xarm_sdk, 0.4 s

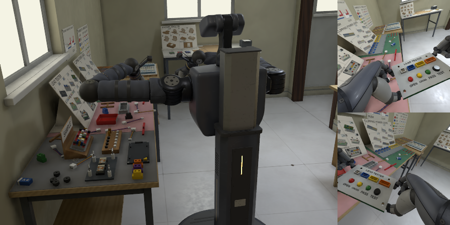R 513 126 156, -10 41 -91, 97 23 0, 30, tips 15 16 125, 15 78 125, 6 43 75, -10 40 66, -22 39 60. L 475 297 156, 8 -41 -91, -98 -21 0, 30, tips 15 -16 124, 16 -78 125, 6 -44 74, -10 -40 66, -22 -39 60. Base. Camera -1223 442 659, 93 -15 -35, -17 -98 -4
right.set_servo_cartesian([513.0, 126.4, 155.7, -179.7, -24.7, 103.0])
right.set_gripper_position(262)
right.move_thumb(14.9, 16.0, 124.9)
right.move_index(14.7, 77.7, 125.1)
right.move_middle(6.3, 43.4, 74.7)
right.move_ring(-9.7, 40.1, 66.1)
right.move_little(-21.5, 39.1, 60.0)
left.set_servo_cartesian([475.3, 296.7, 156.1, 179.7, -24.9, -77.9])
left.set_gripper_position(262)
left.move_thumb(15.0, -16.1, 124.2)
left.move_index(15.6, -77.8, 125.0)
left.move_middle(6.2, -43.6, 74.2)
left.move_ring(-9.7, -40.0, 66.5)
left.move_little(-21.6, -39.1, 60.0)
base.move(0.0, 0.0, 0.0)

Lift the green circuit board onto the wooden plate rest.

right.set_servo_cartesian([511.4, 128.8, 156.9, -179.8, -24.9, 103.2])
right.set_gripper_position(265)
right.move_thumb(17.9, 16.0, 123.9)
right.move_index(15.5, 78.3, 125.2)
right.move_middle(6.0, 43.3, 74.4)
right.move_ring(-9.8, 40.1, 65.4)
right.move_little(-21.2, 38.4, 59.6)
left.set_servo_cartesian([475.1, 294.3, 157.3, 179.9, -25.1, -78.3])
left.set_gripper_position(267)
left.move_thumb(17.8, -15.6, 123.9)
left.move_index(17.0, -77.7, 125.1)
left.move_middle(6.2, -43.7, 74.6)
left.move_ring(-9.7, -40.0, 66.6)
left.move_little(-21.5, -39.1, 60.1)
base.move(0.0, 0.0, -2.1)
